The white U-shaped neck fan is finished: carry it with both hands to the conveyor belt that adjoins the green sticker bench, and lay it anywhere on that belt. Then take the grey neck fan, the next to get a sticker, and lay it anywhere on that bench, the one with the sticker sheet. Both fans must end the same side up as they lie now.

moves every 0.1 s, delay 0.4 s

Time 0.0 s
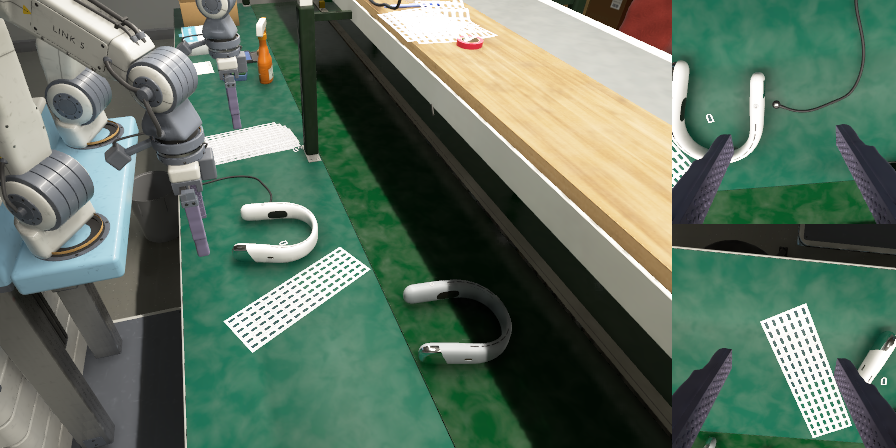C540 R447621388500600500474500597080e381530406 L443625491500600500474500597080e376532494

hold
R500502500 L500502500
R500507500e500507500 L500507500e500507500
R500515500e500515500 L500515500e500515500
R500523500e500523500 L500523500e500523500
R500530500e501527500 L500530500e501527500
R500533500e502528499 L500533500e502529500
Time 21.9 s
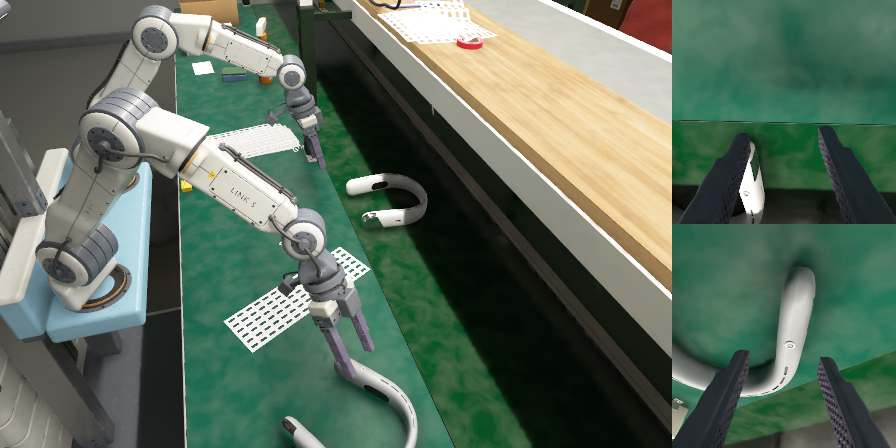C540 R510672362535589470552508585053e425577396 L489669513523597502466507594053e406581502

hold
hold
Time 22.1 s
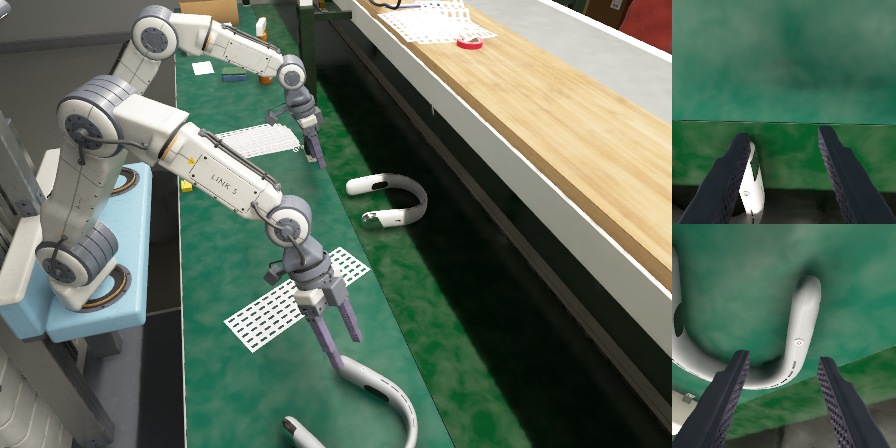C540 R504665363536589470552508585053e419574397 L489669513523597502466507594053e406581502

hold
hold
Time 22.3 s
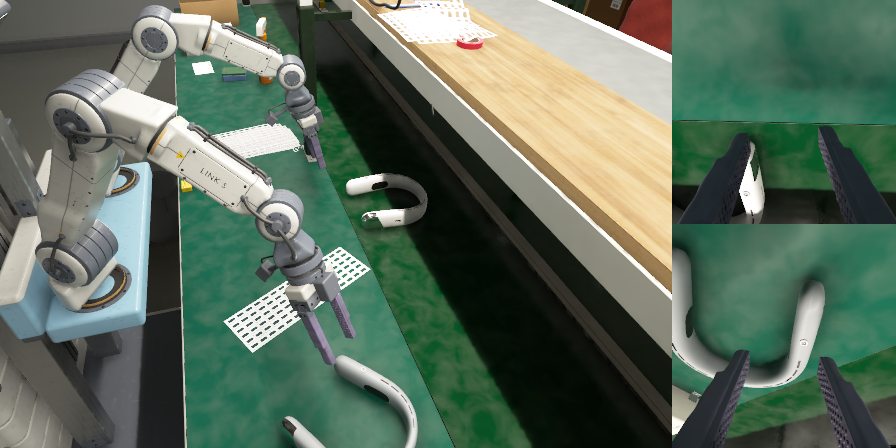C540 R502664363536589470552508585053e416573397 L489669513523597502466507594053e406581502

hold
hold
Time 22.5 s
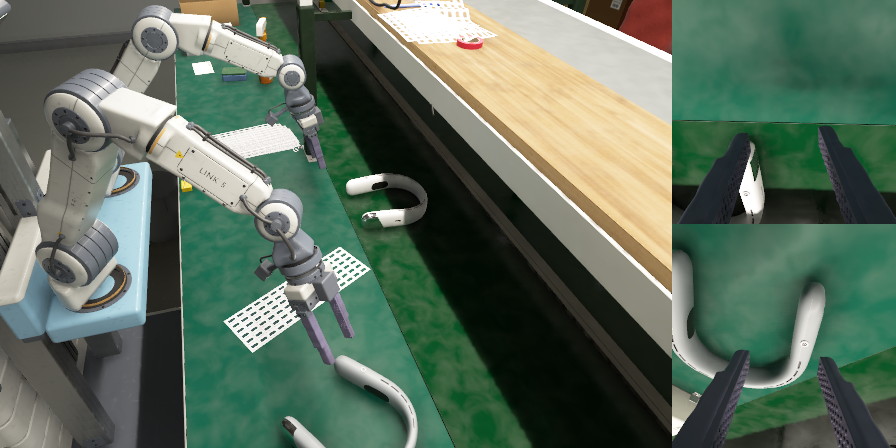C540 R502664363535589470552508585053e416573397 L489669513523597502466507594053e406581502

hold
hold
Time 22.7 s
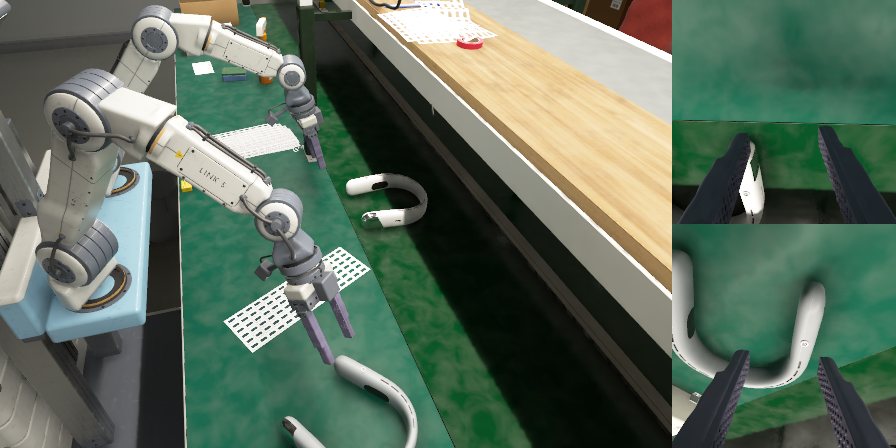C540 R502664363535589470552508585053e416573397 L489669513523597502466507594053e406581502

hold
hold
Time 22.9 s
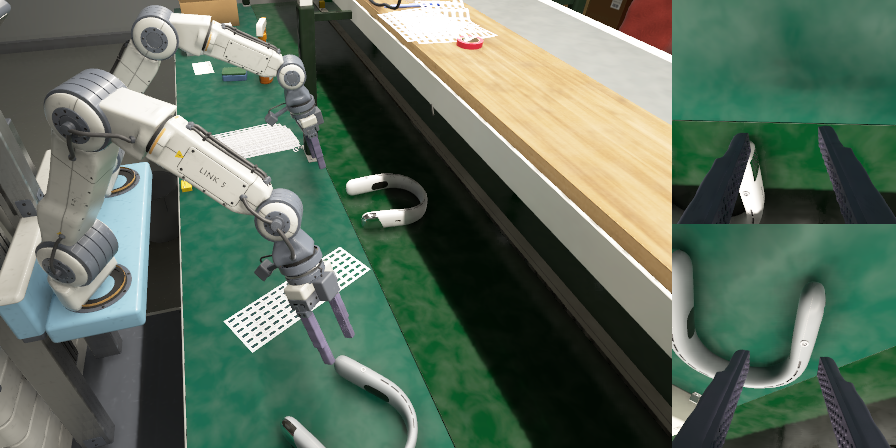C540 R502664363535589470552508585053e416573397 L489669513523597502466507594053e406581502

hold
hold
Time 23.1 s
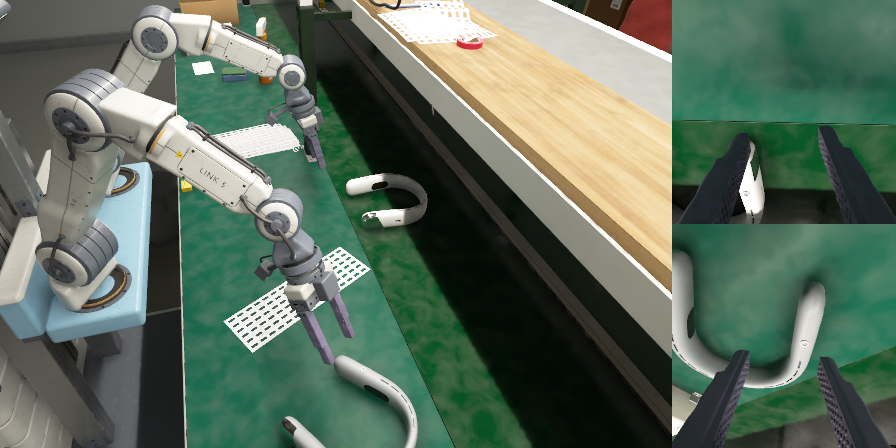C540 R502664363535589470552508585053e416573397 L489669513523597502466507594053e406581502

done
